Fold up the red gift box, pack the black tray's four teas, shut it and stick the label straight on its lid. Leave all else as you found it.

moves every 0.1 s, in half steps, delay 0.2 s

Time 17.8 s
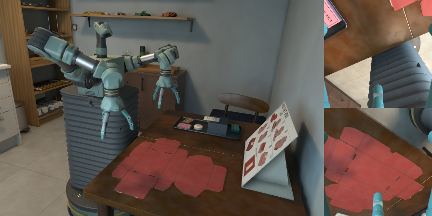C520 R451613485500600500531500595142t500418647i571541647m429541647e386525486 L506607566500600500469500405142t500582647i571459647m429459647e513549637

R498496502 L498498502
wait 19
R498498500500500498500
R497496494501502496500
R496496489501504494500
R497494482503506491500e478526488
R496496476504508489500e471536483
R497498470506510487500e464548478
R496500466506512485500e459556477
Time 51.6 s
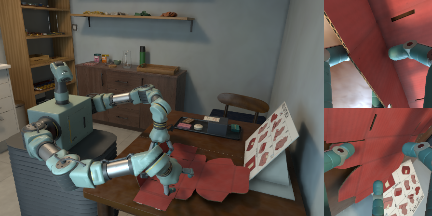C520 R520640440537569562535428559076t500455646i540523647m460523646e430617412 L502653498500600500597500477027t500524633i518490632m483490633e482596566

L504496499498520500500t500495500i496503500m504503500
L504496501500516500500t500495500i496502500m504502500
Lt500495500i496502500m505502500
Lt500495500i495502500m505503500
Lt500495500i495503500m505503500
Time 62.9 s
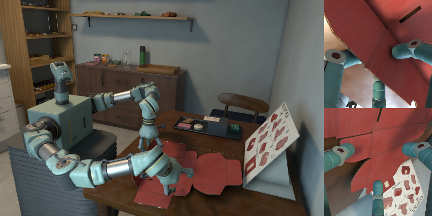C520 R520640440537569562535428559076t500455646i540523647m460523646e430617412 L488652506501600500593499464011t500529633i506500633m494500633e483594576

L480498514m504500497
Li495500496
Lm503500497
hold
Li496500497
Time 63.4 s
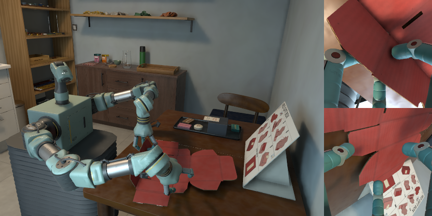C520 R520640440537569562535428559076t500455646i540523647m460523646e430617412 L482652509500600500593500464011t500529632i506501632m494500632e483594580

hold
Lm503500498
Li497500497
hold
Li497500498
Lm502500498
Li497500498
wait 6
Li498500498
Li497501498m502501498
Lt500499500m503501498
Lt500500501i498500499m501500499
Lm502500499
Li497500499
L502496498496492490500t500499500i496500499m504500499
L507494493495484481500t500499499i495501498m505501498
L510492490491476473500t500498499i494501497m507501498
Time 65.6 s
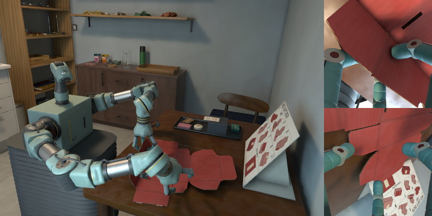C520 R520640440537569562535428559076t500455646i540523647m460523646e430617412 L482652509500600500593500464012t500529633i506501630m493500630e483594580

L512492490491474469500t500498499i493501496m508502497
L512492490490472467500t500498499i492502495m508502496
L512492490490474467500t500498499i490502494m509502495
L507492493494480475500t500498499m509502494
L503494495t500498499i490502493m509502494
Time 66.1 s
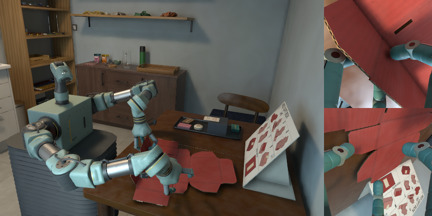C520 R520640440537569562535428559076t500455646i540523647m460523646e430617412 L484651507516599497596483478010t500527632i506501631m495501631e483593579

Lt500498499m509502493
Lt500498499i490502492m510503492
Lt500498499
Li489502491m510503492
Lt500498499i489502491
Li489502491m510502491
Lt500498499m510502491
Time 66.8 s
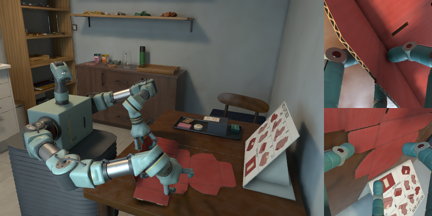C520 R520640440537569562535428559076t500455646i540523647m460523646e430617412 L486651506527596496595472487008t500522630i506504629m495503629e482591578

Li487502490m512502490
L497498507500502500500t500493497i482504489m517505489
L496498513500506500500m518505489
L496498521500510500500t500493497i481505488m520505488
L493498530500516500500t500492495i480505485m520506485
L492498536500520500500t500491495i479505484m521506484
L490498538500524500500t500490494i478505482m522506482
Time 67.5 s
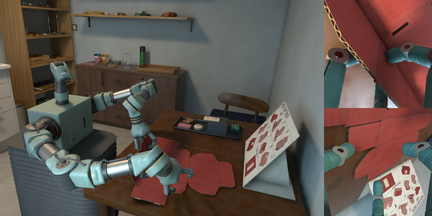C520 R520640440537569562535428559076t500455646i540523647m460523646e430617412 L485651507527596496595473484007t500521630i505505631m495504631e482591579

L490496538500524500500t500489493i477506481
L490496536500522500500t500489493
L493496530500518500500i476506481m523506481
L496498521498512500500
L496498513500508500500t500488493
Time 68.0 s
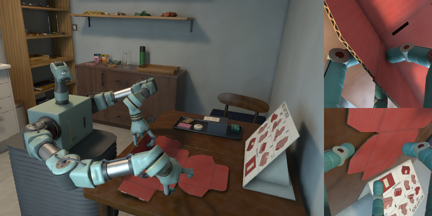C520 R520640440537569562535428559076t500455646i540523647m460523646e430617412 L484651515526596491591473470006t500520631i505505632m495504632e482591587

hold
L499498504500502500500i477506479
hold
hold
L498498502
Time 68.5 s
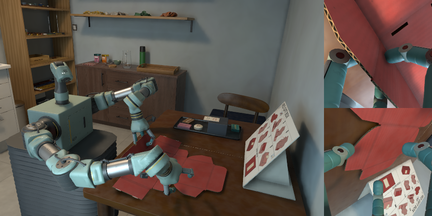C520 R520640440537569562535428559076t500455646i540523647m460523646e430617412 L483651516525596490590473465005t500519631i505504633m495504633e482592591

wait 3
Lm524507479
Lt500489494i477507479m523507479
Lt500493498i484503487m516503488
Lt500506507i505491503m495491503
Lt500519511i523484509m477484509
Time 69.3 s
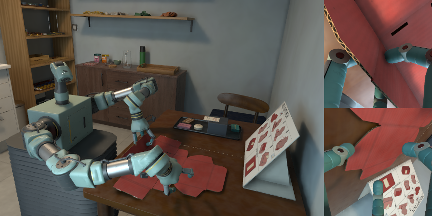C520 R520640440537569562535428559076t500455646i540523647m460523646e430617412 L483651517525596490590473466004t500519631i505504633m495503633e482592591

Lt500522510i529480509m471480510
Li526482507m474482507
hold
Lt500503501
Lt500501500m497498500
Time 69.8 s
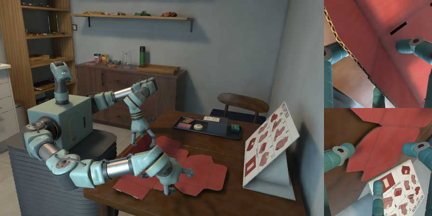C520 R520640440537569562535428559076t500455646i540523647m460523646e430617412 L483651517525596490590473466046t500536642i525488642m475488642e482592591

Lt500501500
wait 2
L500498500
L500498500499500496500
L500498500497500492500
L496496503496500490500
L495492505496500489500
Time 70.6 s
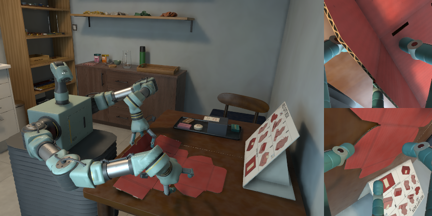C520 R520640440537569562535428559076t500455646i540523647m460523646e430617412 L484651516526596490590472466066t500541643i535480643m465479643e482592591

L489484506496500489500
L485478507496500489500
L477462510496500490500
L472448513
L464428516500500500500
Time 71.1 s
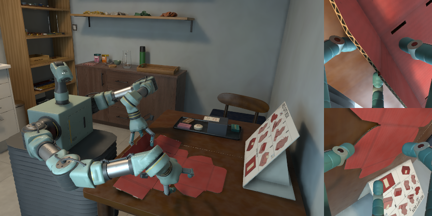C520 R520640440537569562535428559076t500455646i540523647m460523646e430617412 L483649517532594487588465466066t500541643i535480643m465479643e482590592

L460412517501500506500
L466398514505500515500
L477390508509498527500
L505400493512492532500
L534418474510484535500
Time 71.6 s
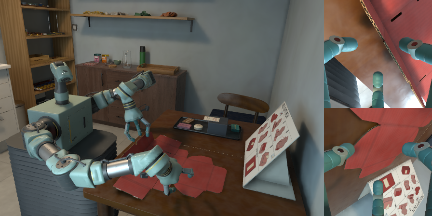C520 R520640440537569562535428559076t500455646i540523647m460523646e430617412 L477638519533593487587464467066t500541643i535480643m465479643e478582594

L562442459510476533500
L578460448507470529500
L584476445506466525500
L584490445504464522500
L573510453503460516500
